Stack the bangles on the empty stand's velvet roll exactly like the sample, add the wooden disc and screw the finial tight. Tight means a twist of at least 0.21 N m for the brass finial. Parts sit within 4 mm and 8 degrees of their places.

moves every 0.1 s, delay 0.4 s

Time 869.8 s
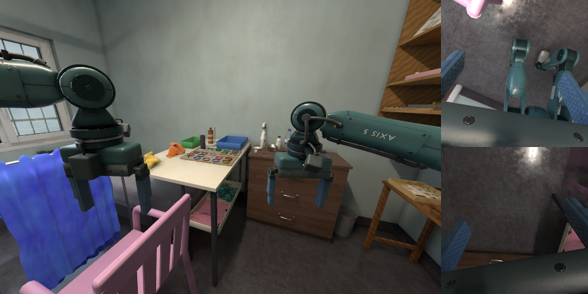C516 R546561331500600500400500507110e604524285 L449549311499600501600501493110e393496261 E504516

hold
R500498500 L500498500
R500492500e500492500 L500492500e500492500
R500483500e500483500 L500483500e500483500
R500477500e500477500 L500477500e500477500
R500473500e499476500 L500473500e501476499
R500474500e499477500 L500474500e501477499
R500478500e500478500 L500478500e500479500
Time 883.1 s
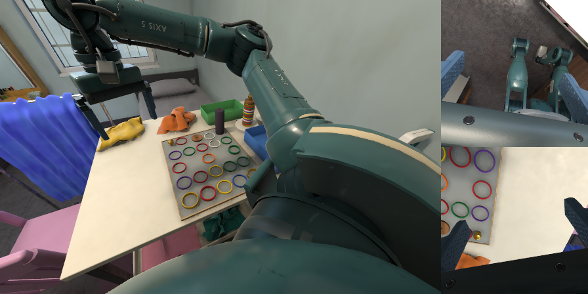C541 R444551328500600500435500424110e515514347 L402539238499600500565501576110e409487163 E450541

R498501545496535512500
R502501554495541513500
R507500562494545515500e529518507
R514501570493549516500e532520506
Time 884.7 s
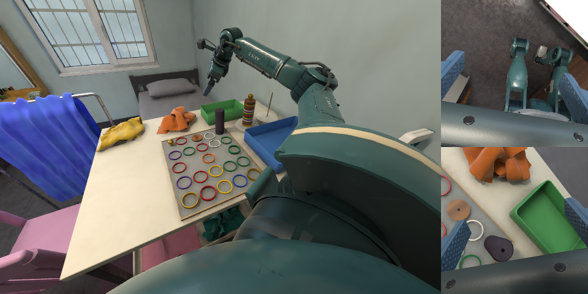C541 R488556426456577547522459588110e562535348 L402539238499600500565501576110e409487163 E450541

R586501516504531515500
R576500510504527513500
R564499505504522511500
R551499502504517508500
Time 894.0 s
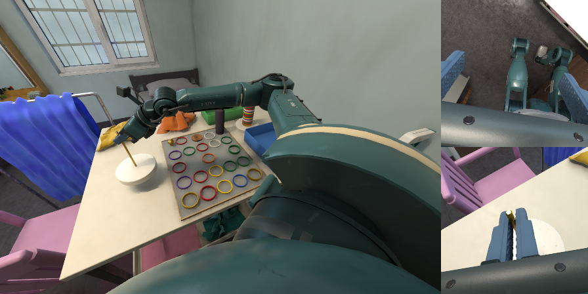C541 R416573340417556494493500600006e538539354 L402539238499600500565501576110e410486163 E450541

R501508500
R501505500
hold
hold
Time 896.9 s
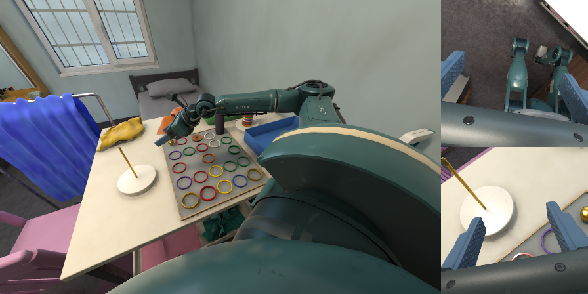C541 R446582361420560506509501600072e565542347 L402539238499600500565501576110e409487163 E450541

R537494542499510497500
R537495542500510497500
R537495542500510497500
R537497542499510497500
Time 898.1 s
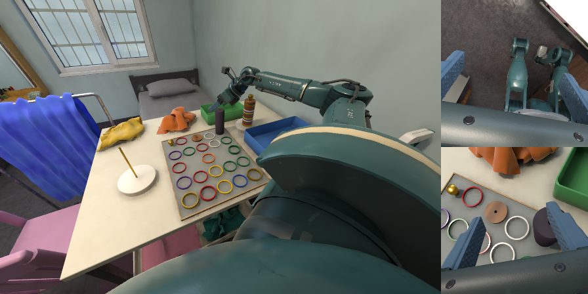C541 R493577414437570533547500588072e578540340 L402539238499600500565501576110e409487163 E450541

R499500500
R499502501
R493509502
R488517504
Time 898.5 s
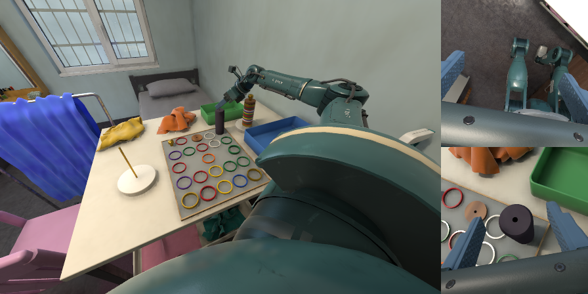C541 R499578421439571536550500586072e577541340 L402539238499600500565501576110e409487163 E450541

R490526503
R496530502
R500526500
R500519500
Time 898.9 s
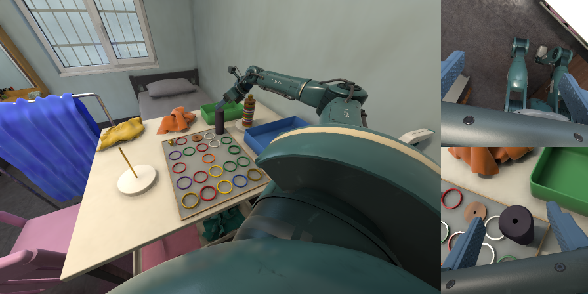C541 R498580422439571536550500586072e576541341 L402539238499600500565501576110e409487163 E450541

R500510500
R500504500
R500501500
hold
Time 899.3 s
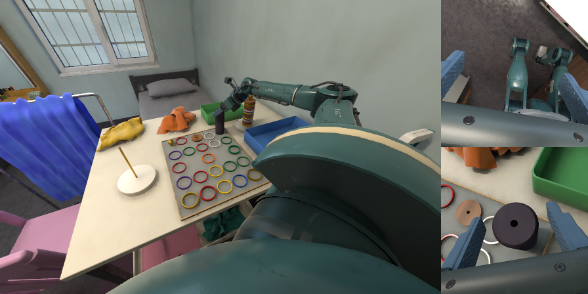C541 R495591422439571536550500586072e573542343 L402539238499600500565501576110e409486163 E450541

R500500500499500500466
hold
hold
hold
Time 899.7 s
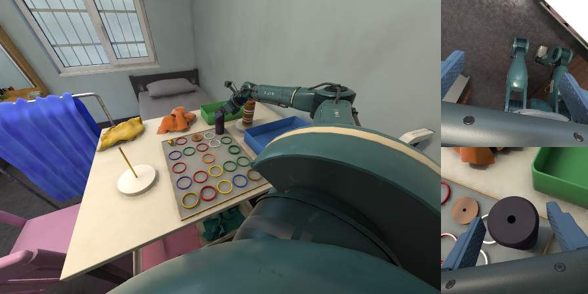C541 R495594422439571536550500586072e573543343 L402539238499600500565501576110e409487163 E450541

hold
hold
hold
hold
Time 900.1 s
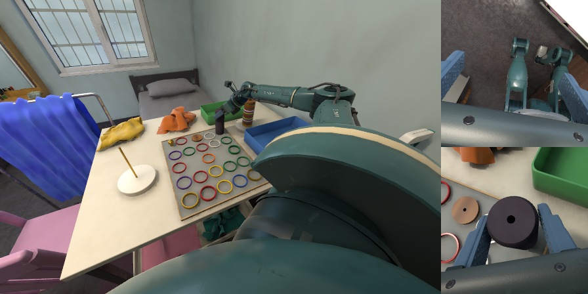C541 R495594422439571535550501586049e573543343 L402539238499600500565501576110e409487163 E450541

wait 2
R499485499
R496470497
R486463489501497500500
R474466479500493500500
R466473472500491500500
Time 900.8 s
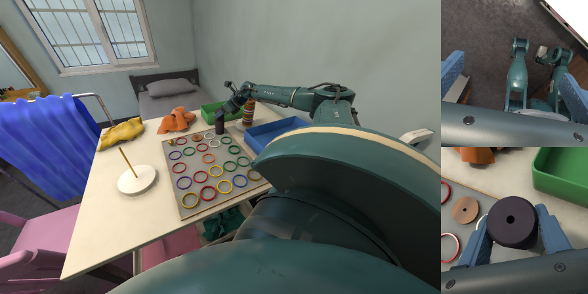C541 R495594422439571535550501586048e573543343 L402539238499600500565501576110e409486163 E450541

R461478469500490500500
R459481468500490501500
R460481467500490501500
R460481467500490500500
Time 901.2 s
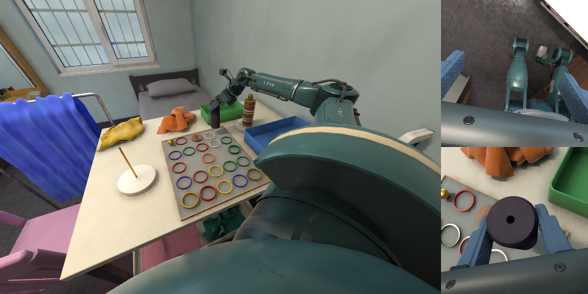C541 R489580418437571533546500589048e573541343 L402539238499600500565501576110e409486163 E450541

R460481468500490500500e481495509 Le500500500
R460481467499490500500
R460481467499490500500
R460481467500490500500
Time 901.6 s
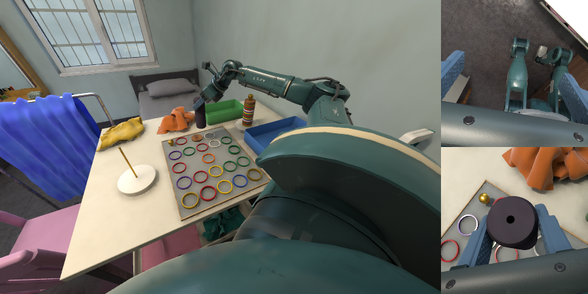C541 R471571402433570522531500595048e569541345 L402539238499600500565501576110e409486163 E450541

R460481468500490501500
R461480468500490501500
R461481467500490500500
R460481467500490500500e465490506
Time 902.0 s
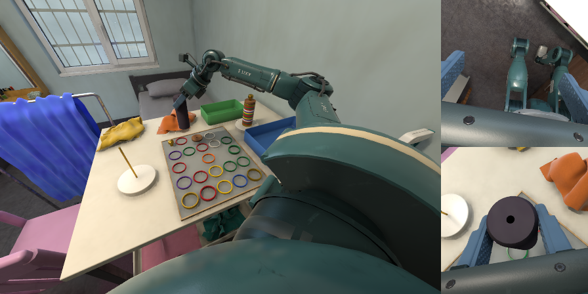C541 R456564390431571513519500598048e560539349 L402539238499600500565501576110e409486163 E450541

R460482467500490500500e465488504
R460484467500490501500
R460488466500491501500
R459492467500493500500
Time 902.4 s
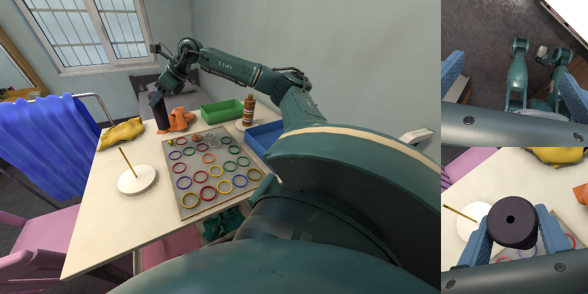C541 R439556376429571503504500600048e548537352 L402539238499600500565501576110e409486163 E450541

R460495467500494500500
R466499472500496500500
R475500480500497501500
R487501489
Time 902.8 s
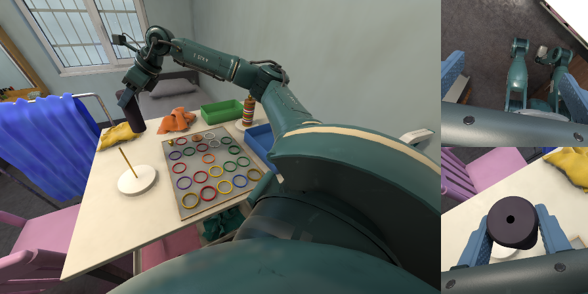C541 R420549360430570492489501599048e532533354 L402539238499600500565501576110e409486163 E450541

hold
R500500500
hold
R501500499
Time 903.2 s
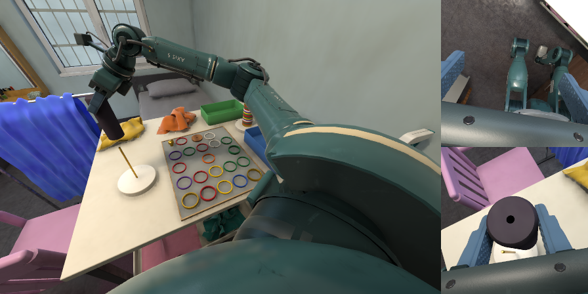C541 R408548350430571488483500599048e519532352 L402539238499600500565501576110e409487163 E450541

R506501492
R512501485500500499500
R515501481
R515502480
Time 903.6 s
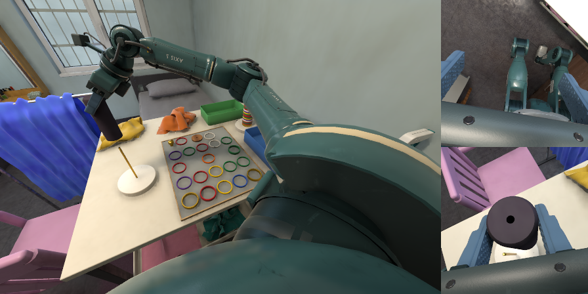C541 R407548349430570487483500599048e518532352 L402539238499600500565501576110e409487163 E450541

R512503484
R508504489
R504506494e504497500
R501508498e502499500
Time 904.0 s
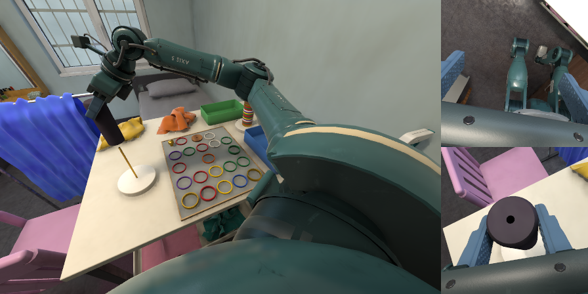C541 R412549343430571488483500599048e522532353 L402539238499600500565501576110e409487163 E450541

R500508500
R500508501
hold
R500502500
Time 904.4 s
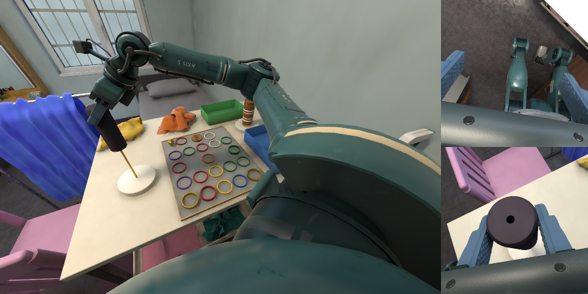C541 R415551339431571488483501599048e525532353 L402539238499600500565501576110e409486163 E450541

hold
hold
R500513500
R500527500
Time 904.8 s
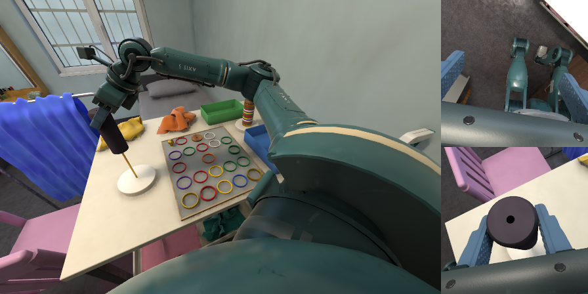C541 R415554339431571487483501599048e526533353 L402539238499600500565501576110e409486163 E450541

R500536500
R500538500
R501540500
R501540500
R501539500
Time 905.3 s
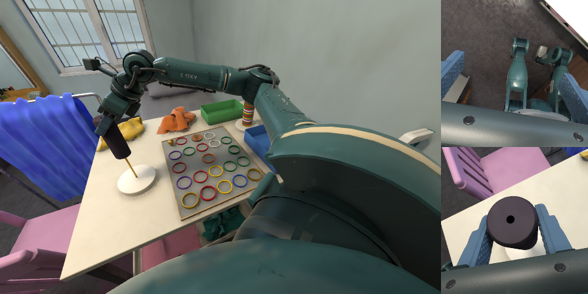C541 R415561339431571487483501599048e527535353 L402539238499600500565501576110e409486163 E450541

R500536500
R500529500e500506500
R500520500e500502500
R500511500e499505499
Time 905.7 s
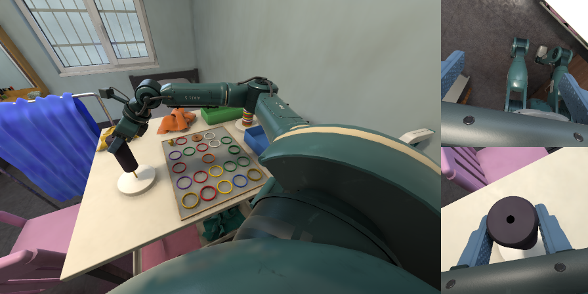C541 R415576339431571487483501599048e528542354 L402539238499600500565501576110e409486163 E450541

R500508500e498506499
R501506500e500501500
hold
hold
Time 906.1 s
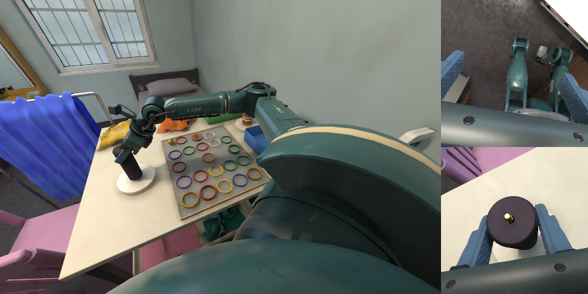C541 R415588339431571487483501599048e528545354 L402538238499600500565501576110e410487163 E450541

R500502500500500499500
hold
R500502500500500499520
hold
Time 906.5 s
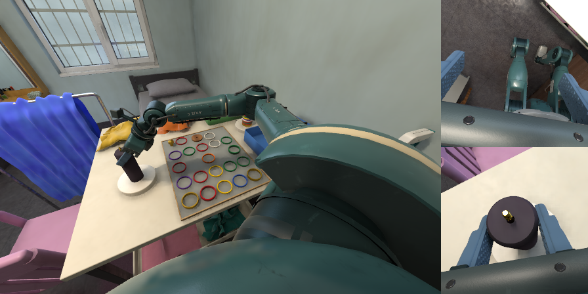C541 R415590339430571487483501599048e528547354 L402539238499600500565501576110e409487163 E450541

R500500500
hold
R503499501
R515498503
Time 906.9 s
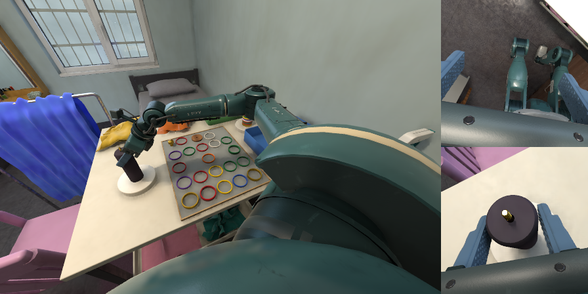C541 R415591339431571487483501599053e528547354 L402539238499600500565501576110e409486163 E450541

R529496504
R541499500500496500500
R546505494500492500500
R545513487500487500500
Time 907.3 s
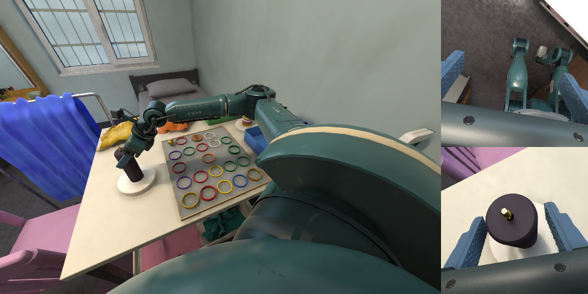C541 R416590339431571487483501599068e528547354 L402539238499600500565501576110e409486163 E450541

R542517482500483500500
R541520478500481500500
R541520477500481500500
R542521477500481500500
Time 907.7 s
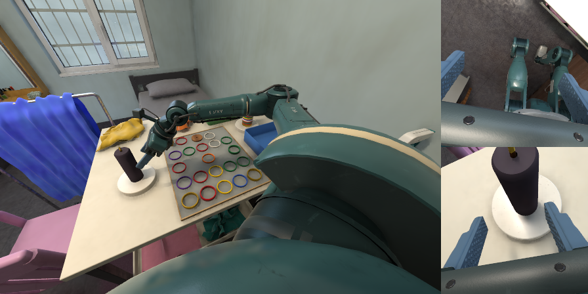C541 R433591338432571483476500597068e543546353 L402539238499600500565501576110e409486163 E450541

R543521478500482500500
R544522478500484500500
R543521478499486500500
R536518481499489500500
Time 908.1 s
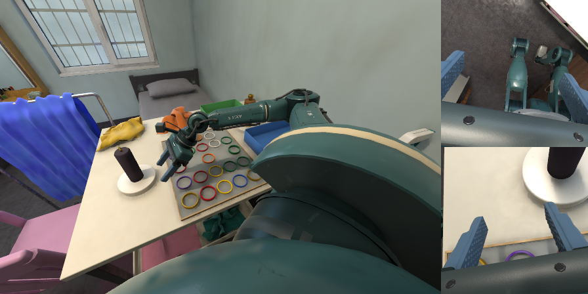C541 R449598331438571468454500589068e558548350 L402539238499600500565501576110e409486163 E450541

R527513486500493500500
R515507492500496499500
hold
hold
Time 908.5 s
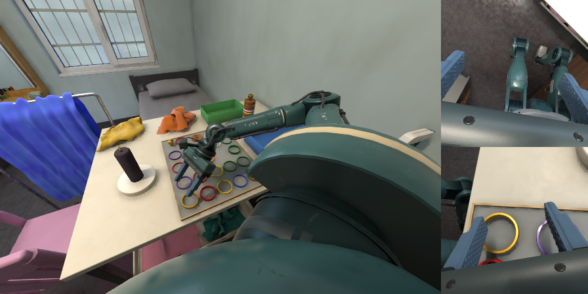C541 R467607321446571454435500576068e569548345 L402539238499600500565501576110e409486163 E450541

R499500500500500500500
R499501499
R495507496
R492514493
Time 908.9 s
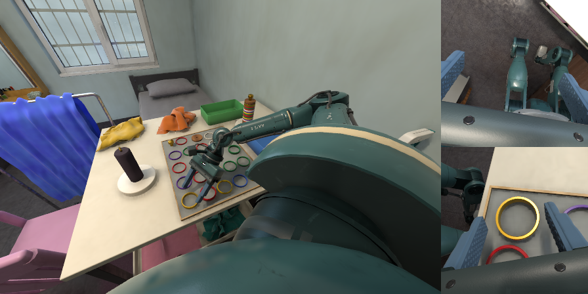C541 R474611317450571450430500571068e573547343 L402539238499600500565501576110e409486163 E450541

R493516494
R497514497
R500509500
hold
hold
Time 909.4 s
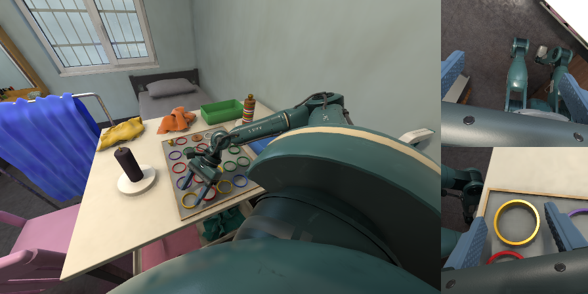C541 R472614316450571450430500571068e570548344 L402539238499600500565501576110e409486163 E450541

hold
R500500500500500500483
hold
hold
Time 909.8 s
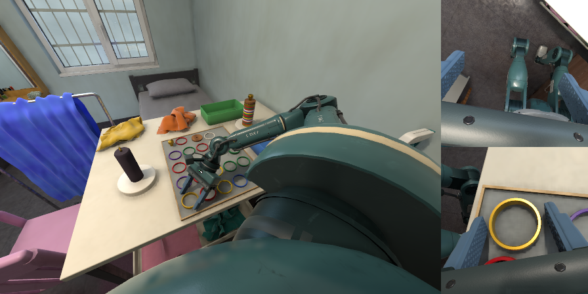C541 R472618315450571450430500571068e569550344 L402539238499600500565501576110e409486163 E450541

hold
hold
hold
R498486501
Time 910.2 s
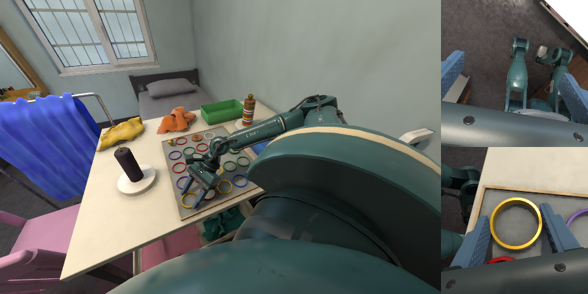C541 R472618315450571450430500571057e569550344 L402539238499600500565501576110e409486163 E450541

R495471502500501500500
R484463506500506500500
R472462511500511500500e491492506
R465462514500513501500e484495508
R463464516500514501500e482497509
R463465516500515500500e478496510
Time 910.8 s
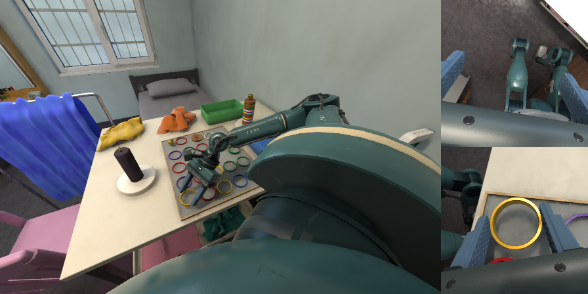C541 R471612316450571450430500572057e570548344 L402539238499600500565501576110e409486163 E450541

R463464516500515500500e476495510
R463464516500514501500
R463466516500514501500
R460470517500515500500
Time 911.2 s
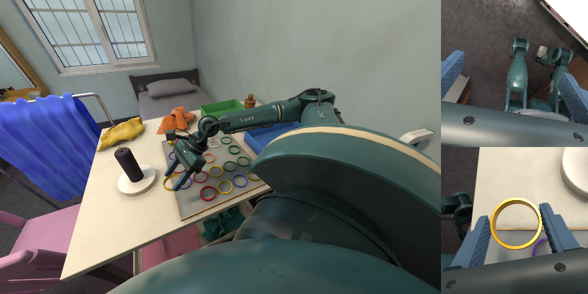C541 R458597321442571460444500583057e564547347 L402539238499600500565501576110e409486163 E450541

R458475518500514500500
R455483520500512500500
R455490520500510501500e459494504
R462496516500507501500
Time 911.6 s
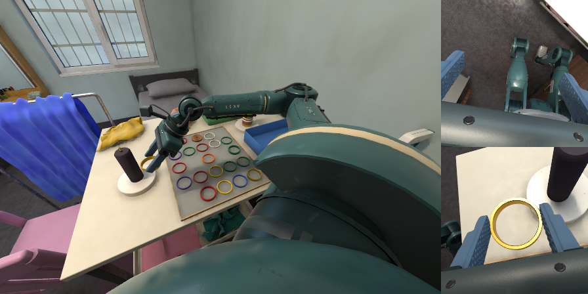C541 R442582328435571473462500592057e553544351 L402539238499600500565501576110e409487163 E450541

R472500512501505500500
R486502507
hold
R500500500
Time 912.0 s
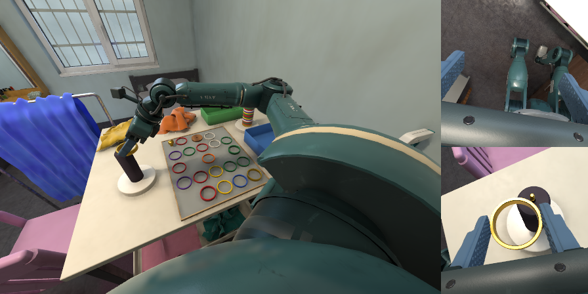C541 R423574336431571484479501598057e536542354 L402539238499600500565501576110e409486163 E450541

hold
R500502500
R500512500
R500523500
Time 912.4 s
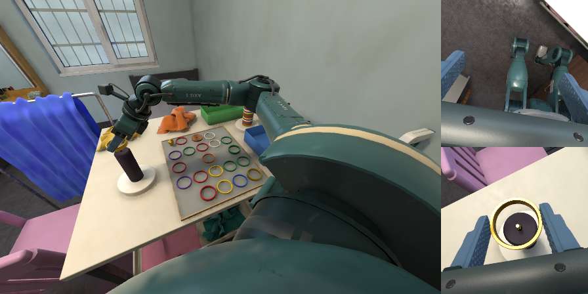C541 R416573339430571488483500599057e529541354 L402539238499600500565501576110e409486163 E450541

R500527500
R501527500
R500533500
R500542500
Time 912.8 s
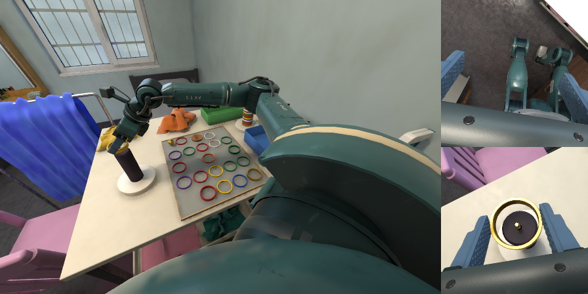C541 R416577339431571488483500599057e529542354 L402539238499600500565501576110e409486163 E450541

R500547500
R501546500e499515498
R501542500
R500536500
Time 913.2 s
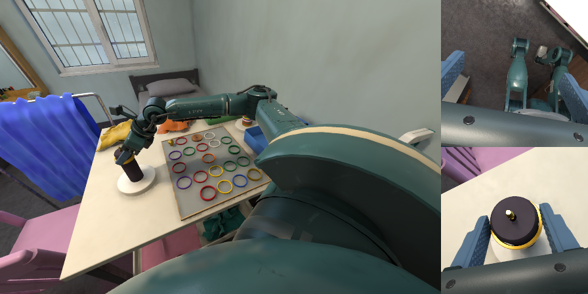C541 R416588339430571488483500599057e529547354 L402539238499600500565501576110e409486163 E450541

R500527500
R500517500
R500507500
R501503500
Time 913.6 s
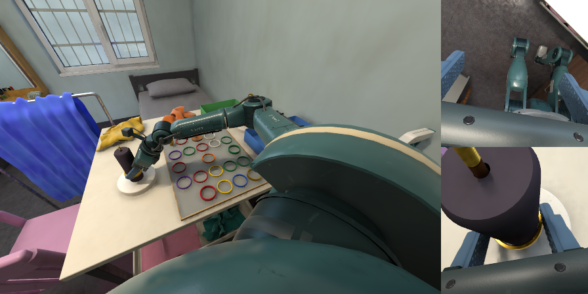C541 R416608339430571488483500599057e528554353 L402539238499600500565501576110e409486163 E450541

hold
hold
R501503500500500500514
R501503500500500500510
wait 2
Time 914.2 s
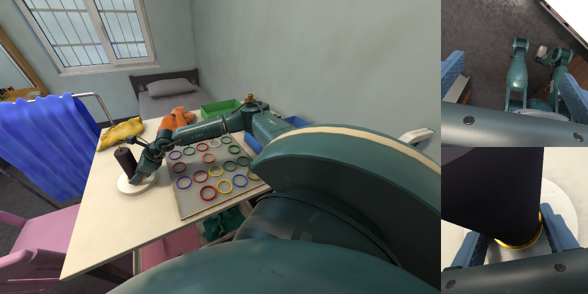C541 R416614339430570488483500599057e527557352 L402539238499600500565501576110e409486163 E450541

R502499500
R513492502
R525484505
R531479509500504500500
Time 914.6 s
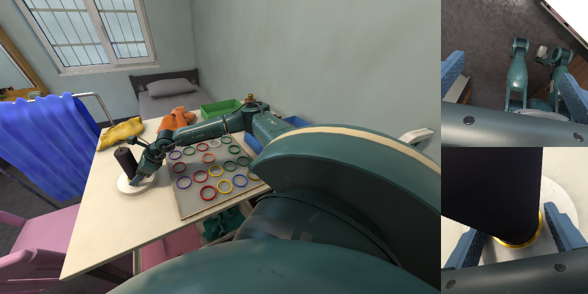C541 R416614339430570488483500599067e527558352 L402539238499600500565501576110e409486163 E450541

R530480512500508499500
R520486515500512500500
R509493516500516500500
R504497516500519500500
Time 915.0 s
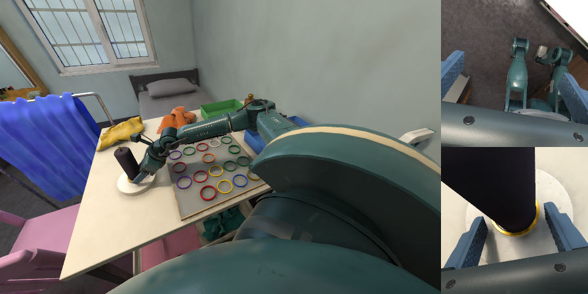C541 R421611340430570488483500599067e533556352 L402539238499600500565501576110e409486163 E450541

R503497517500519500500
R504496518500519500500e499499500
R504497518500519500500
R503496517500519500500
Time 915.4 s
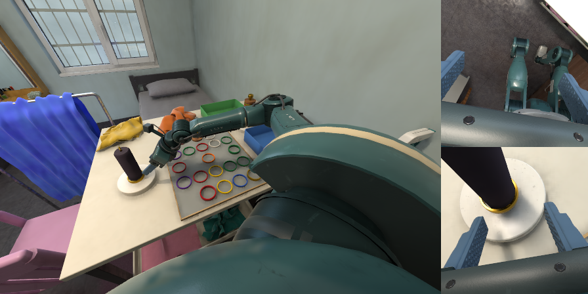C541 R430605346429571500500500600067e543553352 L402539238499600500565501576110e409486163 E450541

R504497516500519500500
R504496517500519500500
R505497517500519500500
R505497517500519500500
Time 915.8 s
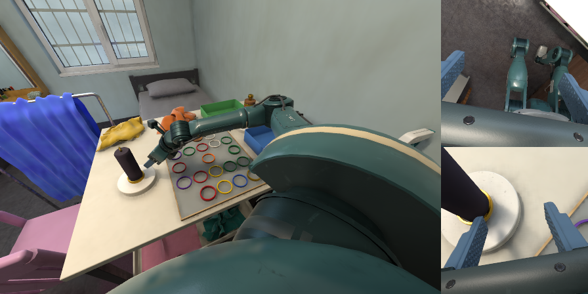C541 R432604353432571520528500596067e543553352 L402539238499600500565501576110e409486163 E450541

R505497516500519500500
R505497516500519500500
R505497516500519500500
R506497516500519500500
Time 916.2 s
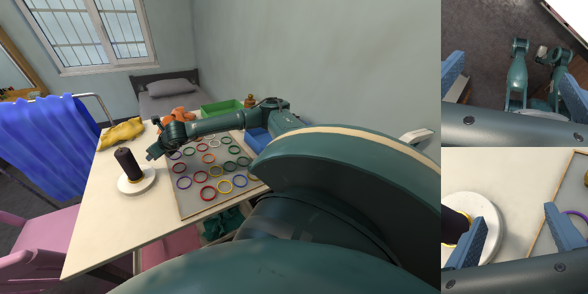C541 R433603360440571537553500585067e540555352 L402539238499600500565501576110e409486163 E450541

R506496515500519500500e485500500
R506496516501519500500e484499500
R506497515501519500500e484499500
R506498515500519500500e483501499
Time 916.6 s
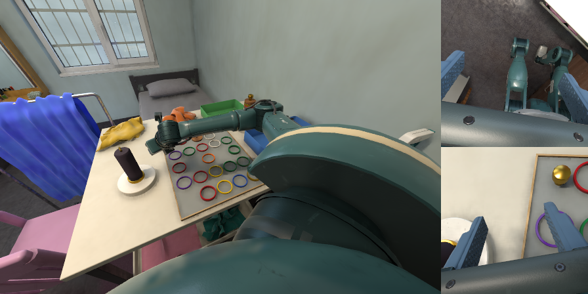C541 R436601367453571552574500567067e536557352 L402539238499600500565501576110e409486163 E450541

R506497515500519500500
R506498515500519500500
R507500516500519500500
R507503518500519500500
